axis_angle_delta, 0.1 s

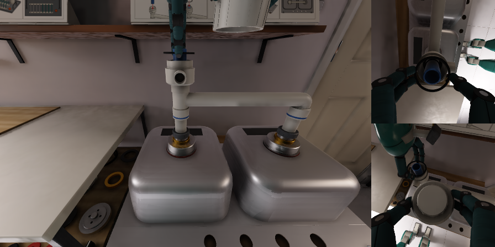R 451 -86 345, 55 20 -81, 35 -94 0, 69, tips 0 -45 145, 12 41 147, -12 42 147. L 553 18 273, 0 0 -100, -100 -5 0, 63, tips 0 40 146, 12 -40 147, -12 -40 147. Base. Head 0 30. Camera 198 0 267, 87 0 -50, 0 -100 0

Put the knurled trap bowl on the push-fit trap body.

right position: 0.0 0.0 0.0; gripper: 5.5; thumb: 0.0 2.9 -0.6; index: 0.0 -2.5 -0.5; middle: 0.0 -2.4 -0.4
left position: 0.0 0.0 -0.3; gripper: 6.1; thumb: 0.0 0.0 0.0; index: 0.0 0.1 0.0; middle: 0.0 0.1 0.0
base: 0.0 0.0 0.0
